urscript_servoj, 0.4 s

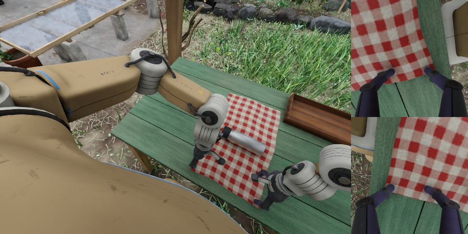R joints 74 29 -108 106 -64 -19 151, 300 -191 816, -2 7 -100, 97 23 0, 65, tips 0 -42 146, 0 40 146. L joints 71 1 -104 87 -70 -18 162, 295 43 816, -1 -7 -100, -97 22 -1, 65, tips 0 41 146, 0 -40 147. Torso joints 569. Base. Head 31 57. Camera 78 35 1426, 47 29 -84, 52 -86 0
servoj([1.2845, 0.5036, -1.8870, 1.8451, -1.1180, -0.3392, 2.6294]) # right
rq_move(123) # right
set_thumb([0.000, -0.042, 0.146]) # right
set_index([0.000, 0.040, 0.146]) # right
servoj([1.2367, 0.0155, -1.8196, 1.5246, -1.2259, -0.3197, 2.8282]) # left
rq_move(123) # left
set_thumb([0.000, 0.041, 0.146]) # left
set_index([0.000, -0.040, 0.147]) # left
set_torso([0.569])
set_base([0.000, 0.000, 0.0000])
set_head([0.5441, 0.9861])

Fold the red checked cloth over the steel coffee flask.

servoj([1.2783, 0.5017, -1.8887, 1.8307, -1.1113, -0.3387, 2.6173]) # right
rq_move(128) # right
set_thumb([0.000, -0.039, 0.146]) # right
set_index([0.000, 0.038, 0.147]) # right
servoj([1.2321, 0.0149, -1.8229, 1.5093, -1.2184, -0.3175, 2.8140]) # left
rq_move(128) # left
set_thumb([0.000, 0.039, 0.146]) # left
set_index([0.000, -0.038, 0.147]) # left
set_base([0.000, 0.000, -0.0004])
